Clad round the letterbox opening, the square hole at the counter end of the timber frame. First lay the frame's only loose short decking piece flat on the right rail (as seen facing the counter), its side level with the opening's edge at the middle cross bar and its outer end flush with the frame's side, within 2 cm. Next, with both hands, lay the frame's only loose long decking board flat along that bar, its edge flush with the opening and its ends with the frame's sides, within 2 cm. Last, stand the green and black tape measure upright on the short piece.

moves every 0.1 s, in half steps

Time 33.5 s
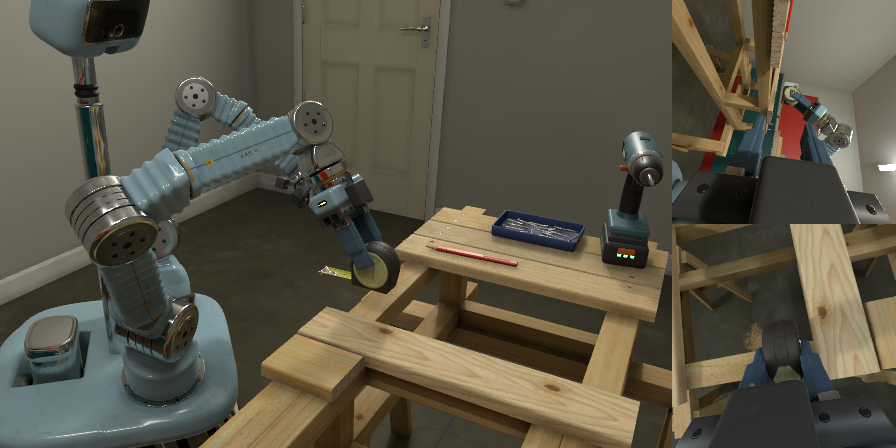C522 R513610474547584472449500414038e422584451 L501623572534499406500400501044e415578631

R441496401499498502500
R441494398
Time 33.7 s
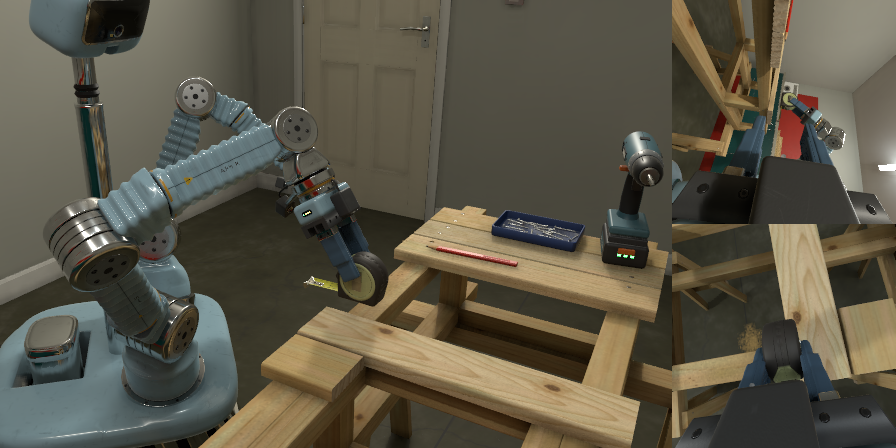C522 R508610464547584472449500414038e417589444 L501623572534499406500400501044e415578631

R443494399
R443498402500498500500e448556453
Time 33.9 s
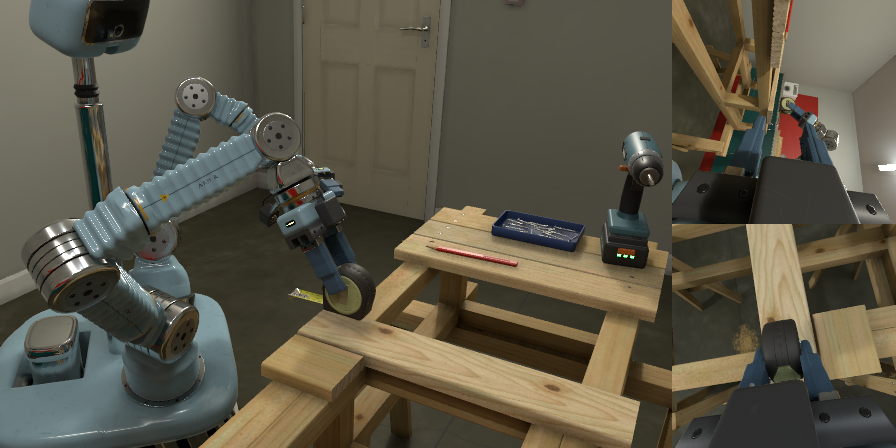C522 R502610454547584473449500414038e412595439 L501623572534499406500400501044e415578631

R447500410e453556459
R453506421e460550467
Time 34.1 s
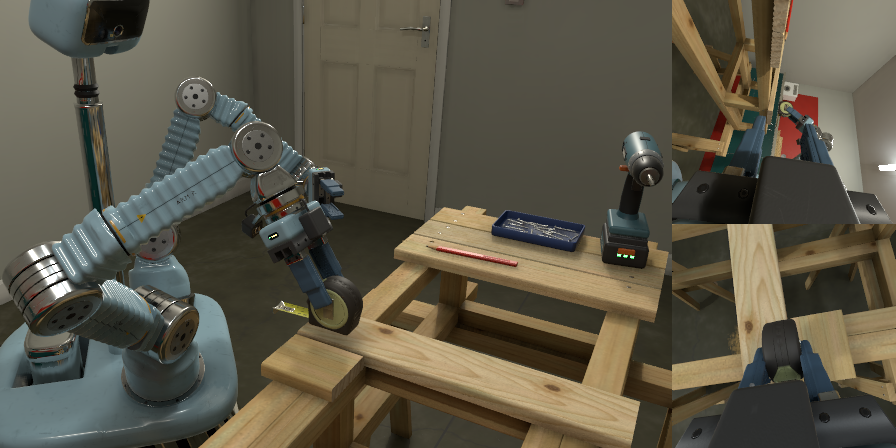C522 R498611447548584474450501413038e407601434 L501623572534499406500400501044e415578631

R459510433497500500500
R468514448
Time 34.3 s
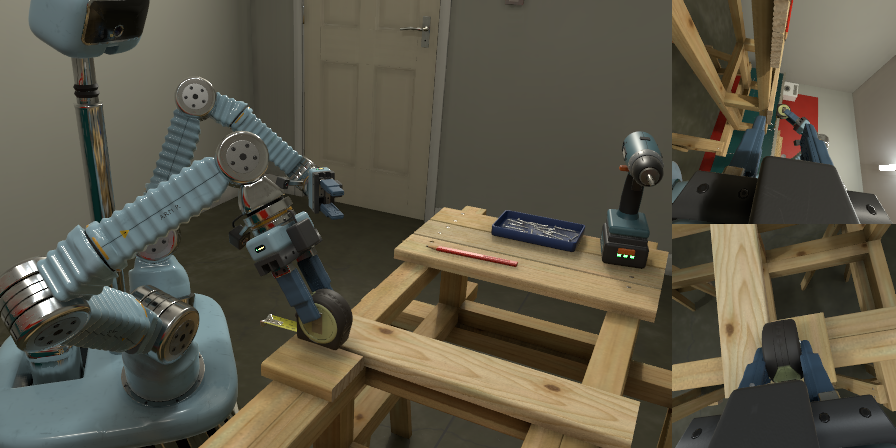C522 R494613439547584473451500413038e403605432 L501623572534499406500400501044e415578631

R476516463
R487516481500498500500
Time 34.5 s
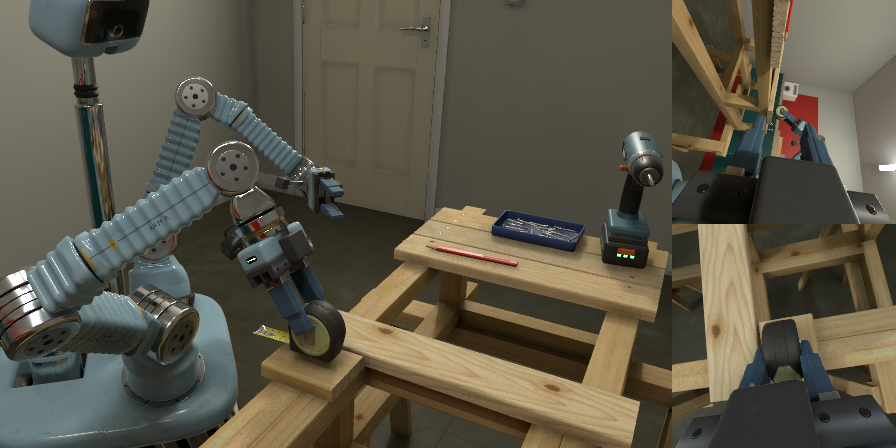C522 R492615435547584473451500413038e400608430 L501623572535499406500400501044e415578631

R492512494
R496508499
